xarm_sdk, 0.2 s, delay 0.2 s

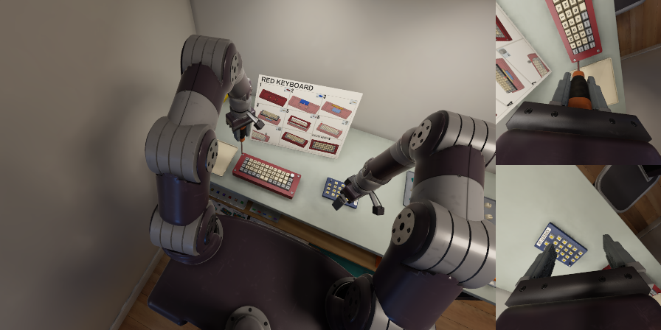R 421 -183 974, -1 0 -100, -78 63 1, 88. L 476 266 1061, 0 0 -100, -85 53 0, 30. Base. Head 24 60. Camera 5 28 1751, 45 20 -87, 41 -91 0
right.set_servo_cartesian([420.8, -182.6, 974.2, 179.6, -0.2, -128.9])
right.set_gripper_position(800)
left.set_servo_cartesian([475.8, 265.5, 1060.7, 179.7, 0.0, -121.8])
left.set_gripper_position(272)
base.move(0.0, 0.0, 0.0)
head.move(24.0, 60.2)

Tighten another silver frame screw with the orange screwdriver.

right.set_servo_cartesian([420.5, -182.6, 974.3, 179.6, -0.2, -128.9])
left.set_servo_cartesian([487.4, 265.1, 1060.4, 179.9, -0.2, -88.5])
left.set_gripper_position(0)
base.move(-0.1, 0.0, 0.0)
